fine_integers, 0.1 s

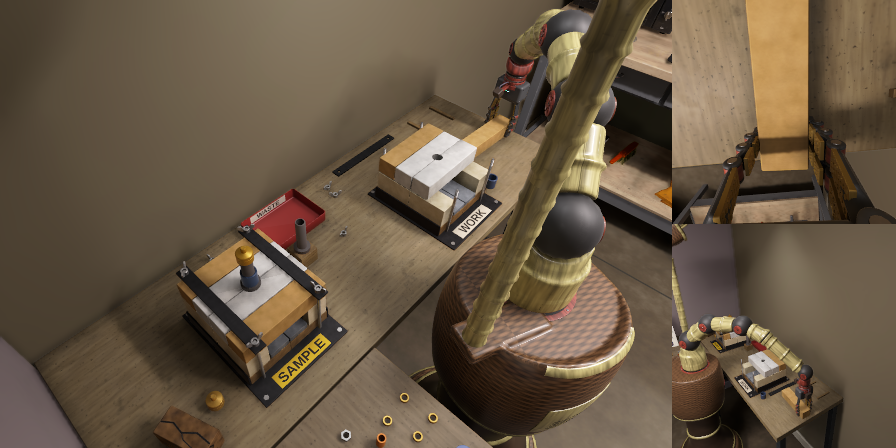R 666 -420 27, 0 1 -100, 94 34 0, 56. Base. Camera -327 612 981, 62 -26 -74, -39 -92 0
66571,-41962,2717,-18029,-25651,-99,5615,0,0,0

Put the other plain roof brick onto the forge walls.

66566,-41928,4629,-17989,-25711,-114,4440,1,0,1
